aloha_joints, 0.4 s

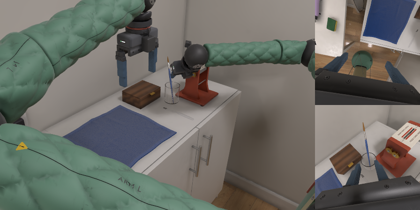R joints 91 66 -88 119 45 -89 85, 791 -429 165, 60 -40 -69, -54 -84 2, 40. L joints 114 31 -86 108 115 -98 80, 641 11 370, 0 0 -100, 0 -100 0, 110. Torso joints 546. Camera 160 567 717, 51 -69 -52, -79 -61 3
[1.992, 0.544, -1.506, 1.892, 1.999, -1.716, 1.392, 1.00, 1.582, 1.145, -1.544, 2.070, 0.781, -1.546, 1.484, 0.36, 0.546]

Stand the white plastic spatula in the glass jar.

[1.990, 0.545, -1.507, 1.893, 1.997, -1.714, 1.392, 1.00, 1.580, 1.208, -1.510, 2.109, 1.024, -1.433, 1.249, 0.36, 0.548]
